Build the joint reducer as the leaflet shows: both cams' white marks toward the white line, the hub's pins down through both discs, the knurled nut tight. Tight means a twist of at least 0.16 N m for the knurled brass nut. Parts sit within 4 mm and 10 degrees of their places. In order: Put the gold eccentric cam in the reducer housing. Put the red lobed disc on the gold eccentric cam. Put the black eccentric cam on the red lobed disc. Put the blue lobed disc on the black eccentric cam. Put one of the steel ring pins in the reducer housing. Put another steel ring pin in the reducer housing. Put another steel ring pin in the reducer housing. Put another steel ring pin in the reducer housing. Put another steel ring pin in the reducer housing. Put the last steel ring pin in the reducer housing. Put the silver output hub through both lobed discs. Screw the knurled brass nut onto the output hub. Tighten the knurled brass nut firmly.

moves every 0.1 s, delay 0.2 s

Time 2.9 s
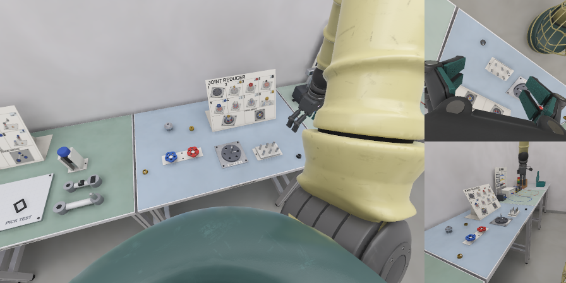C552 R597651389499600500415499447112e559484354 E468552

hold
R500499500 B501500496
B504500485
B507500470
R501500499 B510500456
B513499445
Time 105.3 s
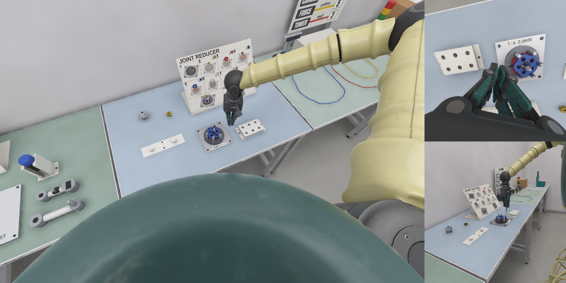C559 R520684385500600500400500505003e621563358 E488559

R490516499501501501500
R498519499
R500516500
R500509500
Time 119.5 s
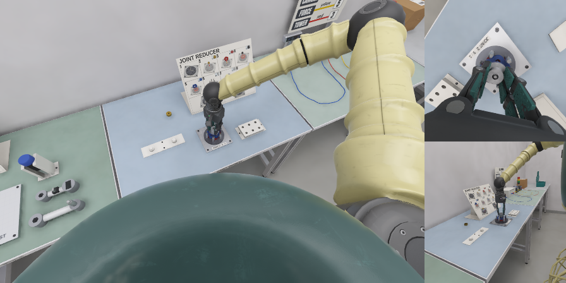C559 R503693380501600501418500557029e601567368 E488560

R499506500500502500500
R499505500500503500500
R500502500
R500500500500501500500
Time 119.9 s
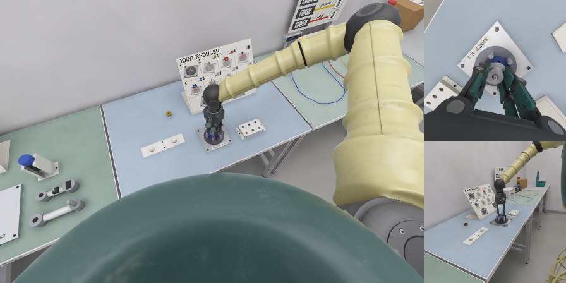C559 R502696380501600500419500558029e600569368 E488560

hold
hold
R500500500500500500514
hold
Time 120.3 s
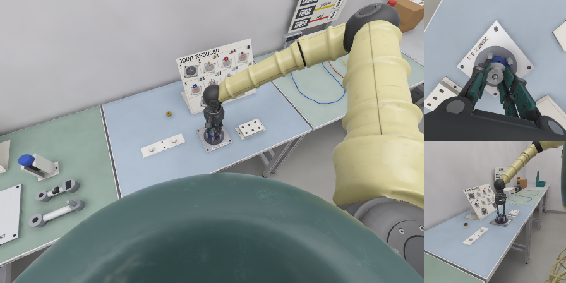C559 R503696380501600500420500560029e600570368 E488560

hold
hold
R499494499
R499483499
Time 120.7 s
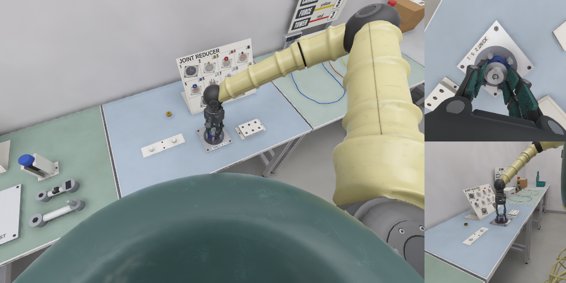C559 R503696380500600500420500560043e600570368 E488560

R495478501500499501500
R488482504499497500500
R475489509499494500500e480499507
R460493516500490500500e465501512
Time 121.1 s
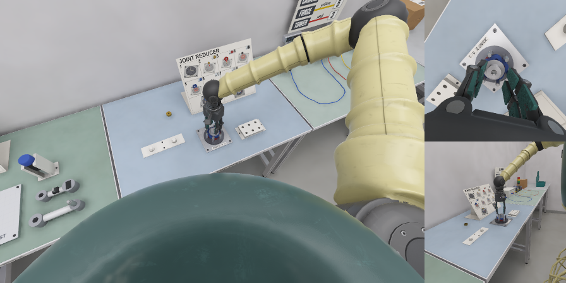C559 R501690380500600500419500559043e601566368 E488560

R451496520500486500500e455503514
R447496522500483500500e452504513
R448499523500482500500e452510511
R450500525501481500500
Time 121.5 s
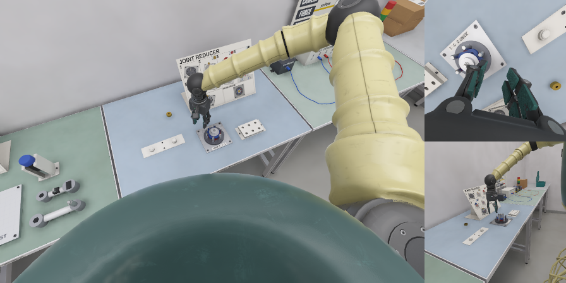C559 R484687387500600499410500544043e588566372 E488559

R451502528501481501500
R451504529500481501500
R453506531500481500500
R454508533501482500500
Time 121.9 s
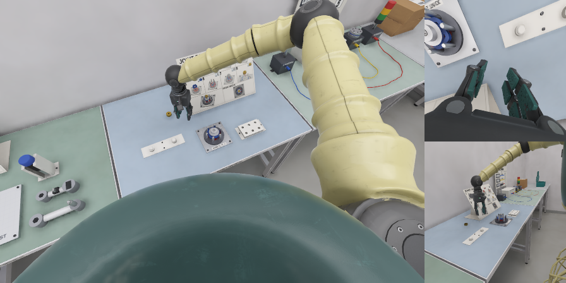C559 R462688399500600499402500518043e567570376 E488560

R458512532501485501500
R465515528501488501500
R476519520502492501500
R489522509
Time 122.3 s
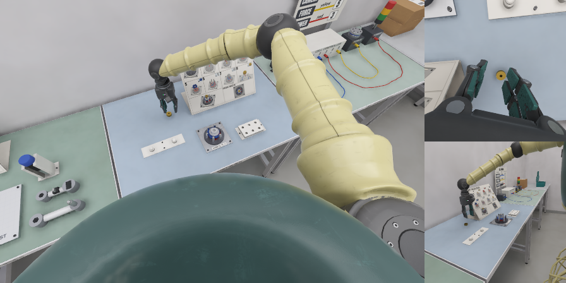C559 R444692412501600498400500493043e547579377 E488560

R499519503501499500500
R502511500
R501504500
hold
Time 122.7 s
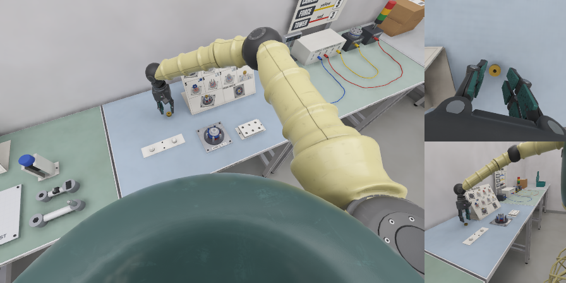C559 R439700416501600499401500487043e537587375 E488560

hold
hold
hold
hold
R500507501
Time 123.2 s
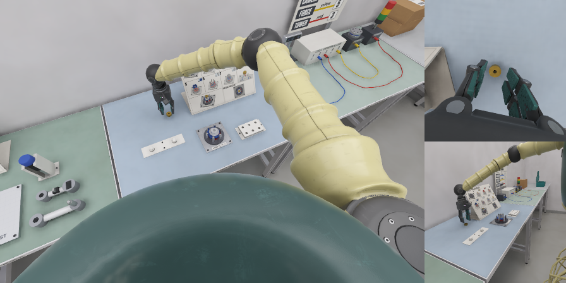C559 R439700416500600500401500487043e537587375 E488560

R500514501
R500517500
R499515500
R499510500
R499505500
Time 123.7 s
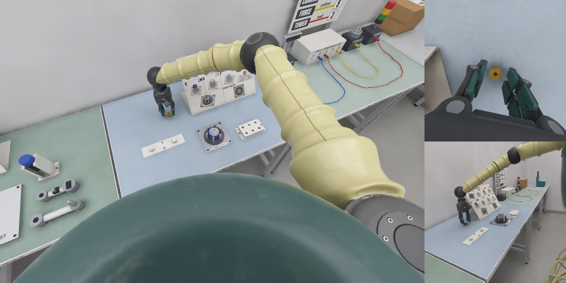C559 R439705416501600499401500487043e536590374 E488560

R500502500
hold
hold
hold
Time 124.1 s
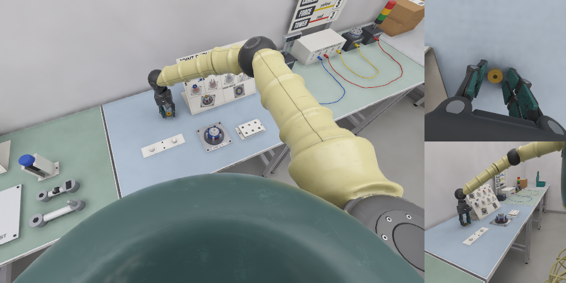C559 R439708416500600500401500487043e535593374 E488560

R500499499500500500475
hold
R500500500
hold
hold
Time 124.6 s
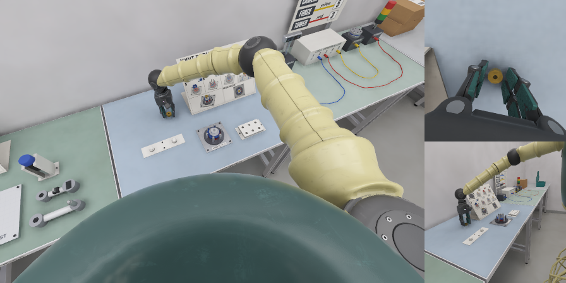C559 R439708416500600500401500487031e535592374 E488560

hold
R500494500
R500484499500499500500
R505471495500496500500
R513462489500493500500
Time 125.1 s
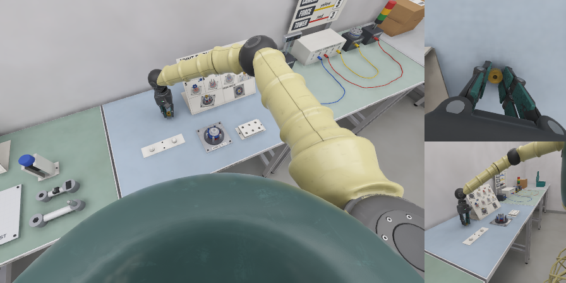C559 R439707416500600500401500487026e536592374 E488560

R523460483500491500500
R530465477499489500500
R535471474499487500500
R538477472499486500500
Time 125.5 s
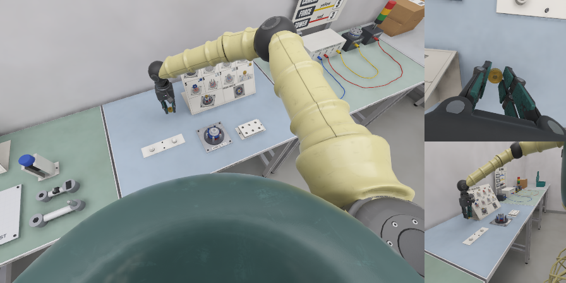C559 R446691411500600501403500477026e545580376 E488560

R541481471499485500500
R543485472499485499500
R544488473499486499500
R545491474499486499500
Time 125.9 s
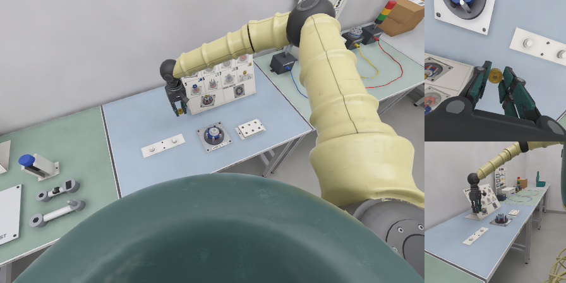C559 R462682399499600501410500457026e564569376 E488560

R547494476499486499500e546493490
R549496477499486499500
R549499479499487500500
R547502480499489500500
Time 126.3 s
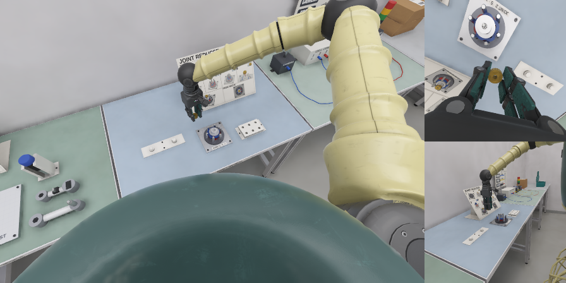C559 R482678388500600501421501439026e584563373 E488560

R540507484499492499500
R526510489499494499500
R514515494
R505518498
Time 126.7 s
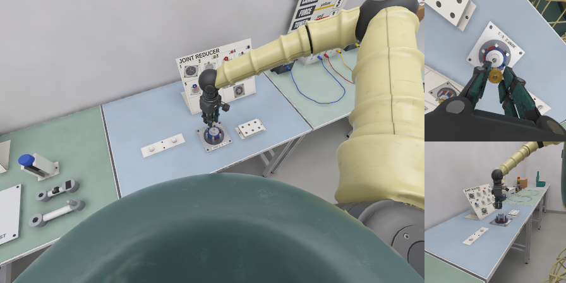C559 R500679381500600501431500428026e601561367 E488560

R501516500
R500509500
R500504499
hold
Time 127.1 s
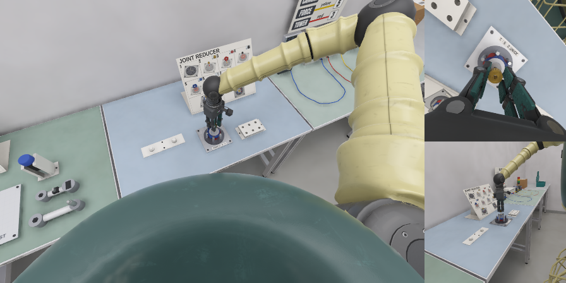C559 R502686380500600500432500427026e603564367 E488560

hold
hold
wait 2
R499501500e500505500
R499503500
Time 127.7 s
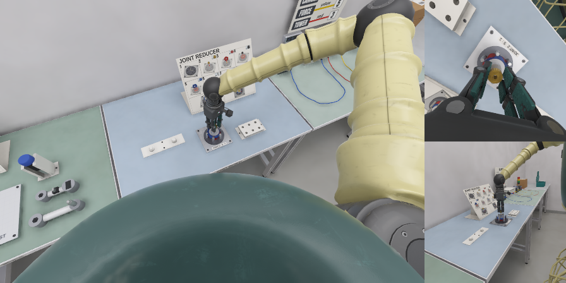C559 R502687380500600500432500427026e603565367 E488560

R500503499501500499500
R500502500
R500501500
R500502499
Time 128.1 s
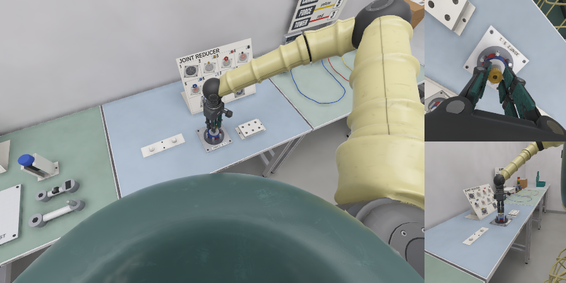C559 R502688380501600501432501427026e603566367 E488560

R500502499
R500502500
R499502500
R499502500
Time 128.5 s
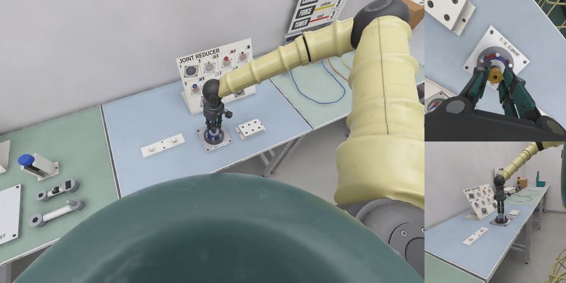C559 R502689380501600501432501427026e602566367 E488560

R500503500
R500503500
hold
hold
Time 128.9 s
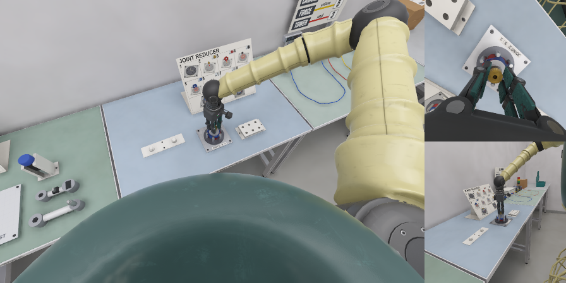C559 R502690380501600501432501427026e602567368 E488560

R499501499500522500500
R499501499500544500500e506510498
R499501499501552501500
R499501499501552500500
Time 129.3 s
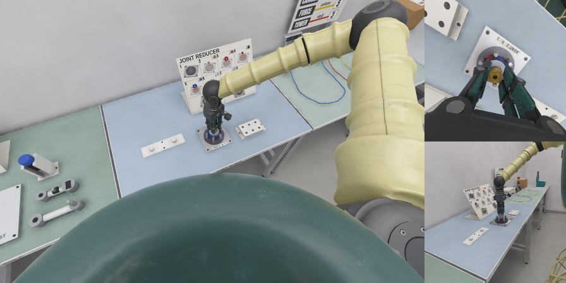C559 R502690380501600500418501443026e602567368 E488559

R499501499500553500500
R499501499500553500500e506511498
R499501499501553500500
R499501499501553500500
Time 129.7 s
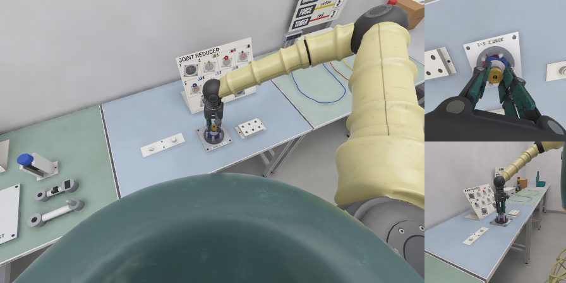C559 R502689380501600500402501518026e604570367 E488560

R499501499501553500500
R499501499501552501500
R499501499501552501500e508514496
R499501499501553501500
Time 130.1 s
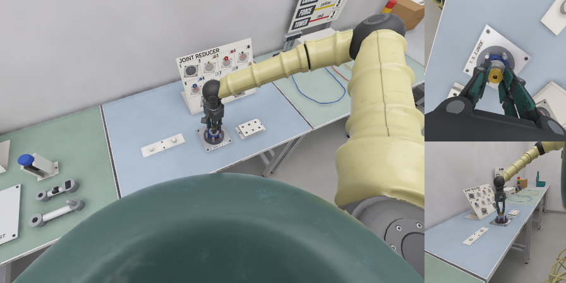C559 R502690380501600500443500582026e606574366 E488560

R499501499501553501500e507514496
R499501499501553500500
R499501499500553500500
R499501499501553500500e507513496
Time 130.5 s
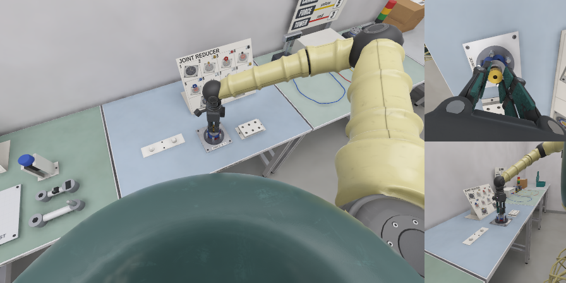C559 R502690380501600500517499599026e608579365 E488560

R499501499501553500500
R499501499501553501500
R499501498501552500500
R499501498501552500500e503512497
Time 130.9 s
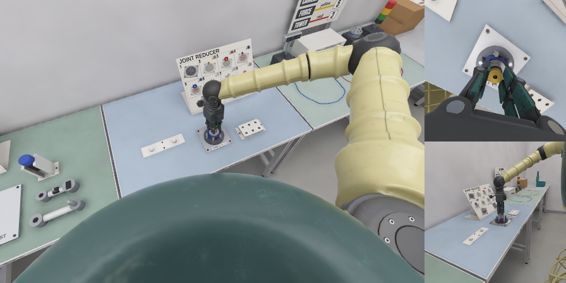C559 R502691380501600500582499558026e610584363 E488560

R499501498501553500500
R499501498501553500500
R499501499500553500500e505513496
R499501499500553500500
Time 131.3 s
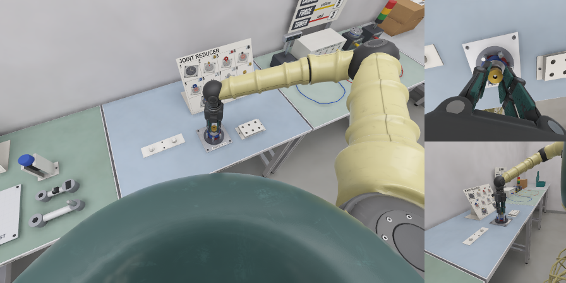C559 R502690380501600501599499484026e612588362 E488560

R499501498501553500500
R499501498501552500500e503513496
R499501499500552501500
R499501499500537501500
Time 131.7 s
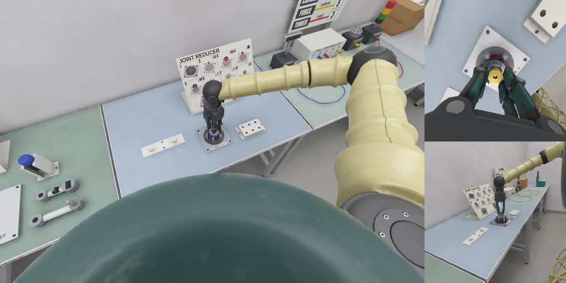C559 R503690380501600501559500419026e613592361 E488560

R498501499500517500500
hold
hold
R499500500500500500500
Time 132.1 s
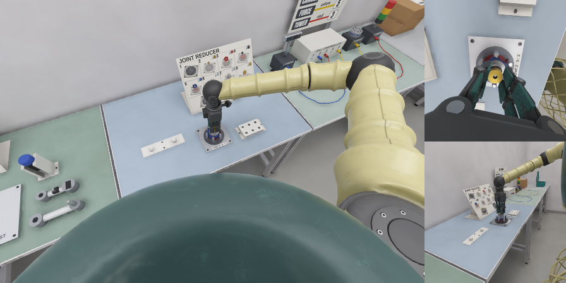C559 R502691380501600500519500402026e614596360 E488560

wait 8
R500500500500500500511
hold
hold
hold
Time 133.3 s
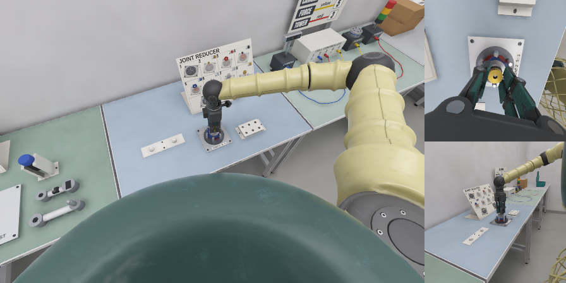C559 R503691380501600500519500402033e614596360 E488560

R499500499500492500500
R499500499500474500500
R499500499500458500500
R499500499500450500500e497491503
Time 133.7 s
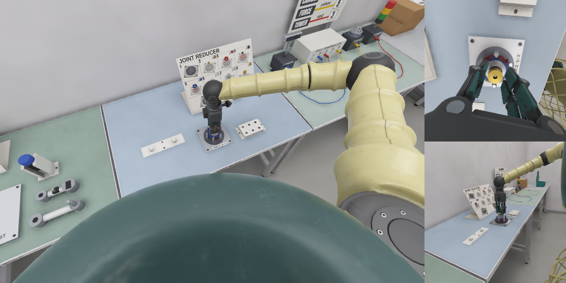C559 R503691380501600500523500403037e614595360 E488560

R499500499499448500500
R500500500499448500500
R500500500499448500500e497491503
R500500500499447500500
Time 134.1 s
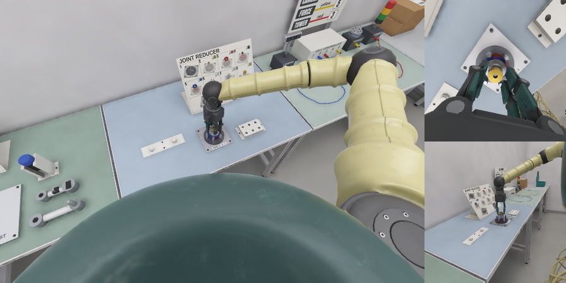C559 R502691380501600500580500440037e613591361 E488560

R500499500499447500500
R500499500500447500500e496489503
R499500499500448500500
R499500499499448500500e498493502
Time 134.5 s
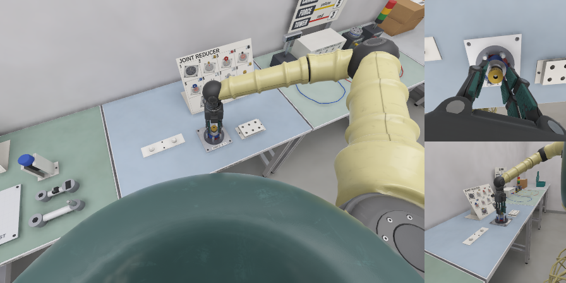C559 R502691380501600500599499513037e611586363 E488560

R500499500499447500500
R500499500499447500500
R500499500499447500500
R499500500499448500500e497492502
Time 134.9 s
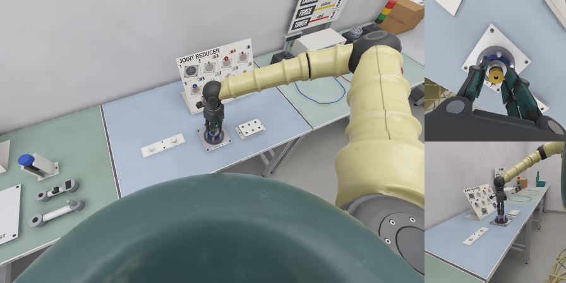C559 R502691380501600500561499580037e610582364 E488560

R500500500499448500500
R500500500500447500500
R500500500500447500500e494490503
R499499499499448500500
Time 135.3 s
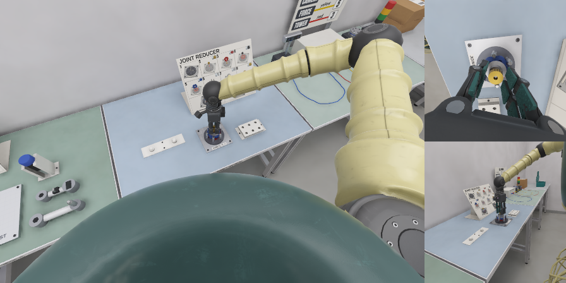C559 R502691380501600500487500599037e608579365 E488559

R500499500499448500500e495492502
R500499501500447500500
R500500500500447500500e495492502
R500500499499448499500
